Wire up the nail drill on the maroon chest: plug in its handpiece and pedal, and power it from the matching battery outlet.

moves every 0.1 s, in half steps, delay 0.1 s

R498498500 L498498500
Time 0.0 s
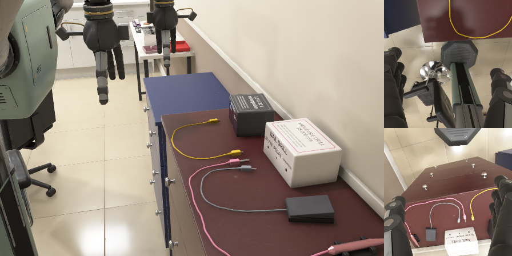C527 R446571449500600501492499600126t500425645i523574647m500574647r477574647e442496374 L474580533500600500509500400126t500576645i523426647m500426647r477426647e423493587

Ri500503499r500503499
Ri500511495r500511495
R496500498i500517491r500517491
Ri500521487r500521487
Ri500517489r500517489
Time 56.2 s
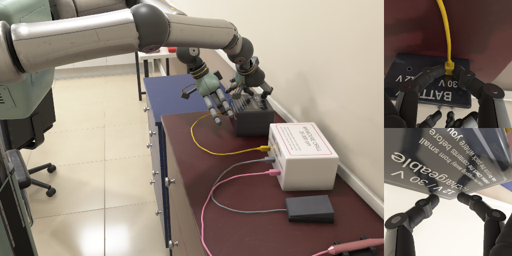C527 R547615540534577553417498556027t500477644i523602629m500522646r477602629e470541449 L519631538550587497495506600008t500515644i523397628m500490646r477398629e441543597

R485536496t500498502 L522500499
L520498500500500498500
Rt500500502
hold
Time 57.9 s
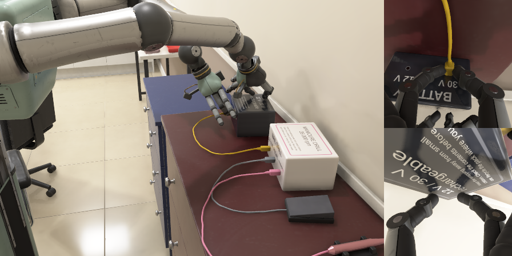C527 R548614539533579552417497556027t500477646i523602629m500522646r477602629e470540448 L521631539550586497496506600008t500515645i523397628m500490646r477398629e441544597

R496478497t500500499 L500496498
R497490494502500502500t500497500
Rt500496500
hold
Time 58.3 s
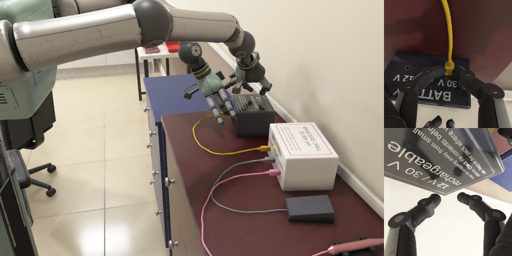C527 R547611540531579553417495556024t500480645i523602629m500522646r477602629e470538448 L521631539550586497496506600008t500515645i523397628m500490646r477398629e441544597

Lt500488495m500518491r500499500
R499496492 Lt500496499m500507498
R502492484 Lt500501500m500500501r500501501
R503486477 Lm500500499r500501500
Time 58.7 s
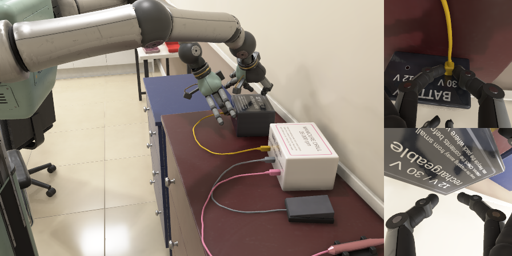C527 R547611539531579553417495555027t500477645i523602629m500522646r477602629e470538448 L521631539550586497496506600009t500516645i523397628m500489646r477396628e441543597

R503484473 Lm500500499r500500499
R501480472 L496490498t500501500m500500499r500500499
R496478470 L492478497t500503500m500498500
R490472471 L488464497t500507500m500492500r500499500
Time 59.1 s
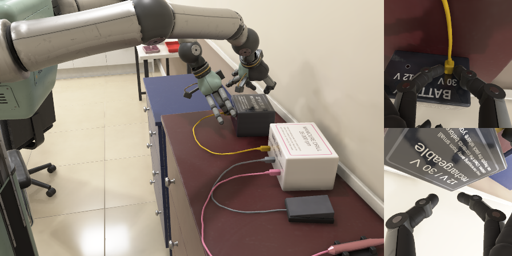C527 R548607534531579553417495555027t500477645i523602629m500522646r477602629e471535443 L521629539550586497496506600012t500517645i523397628m500487646r477399629e441543597

R485466472e501468476 L481458496t500510500i500500501m500488500r500499500
R481464472e501470474 L469452496t500512500m500487500r500499500
R477466473e500472470 L455448493t500508500
R471468473 L445448494t500504500
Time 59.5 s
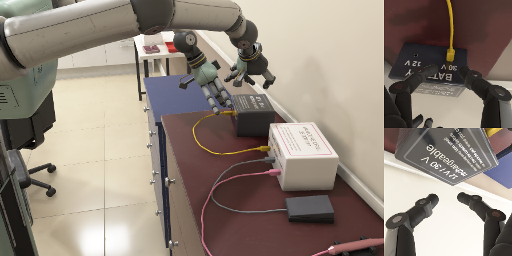C527 R545601529531579553417495556027t500477645i523602629m500522646r477602629e472528435 L516620539551586497496506600034t500527645i523397628m500476646r477398629e439539599

R464468472 L443448495
R463472474 L445452494
R465476476 L449456496e481472508
R467480480 L455462495
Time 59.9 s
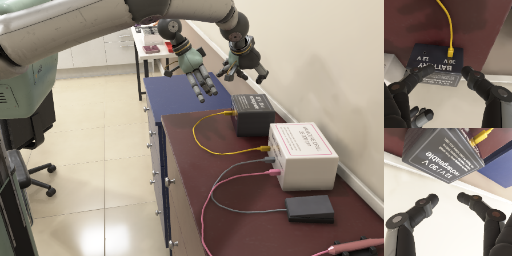C527 R538594524531579553417495555027t500477645i523602629m500522646r477602629e471521426 L505610538551586497496506600039t500529645i523397629m500473646r477398629e433534603

R474484483 L464470498
R485492490 L478482499
hold
R498498498
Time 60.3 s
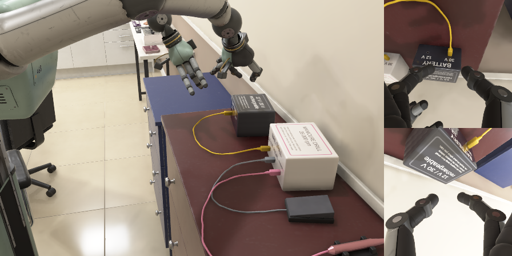C527 R534592521531579553417495555027t500477645i523602629m500522646r477602629e470518420 L499604538551586497496506600039t500529645i523397629m500473646r477398629e430530604

hold
hold
hold
L497498494
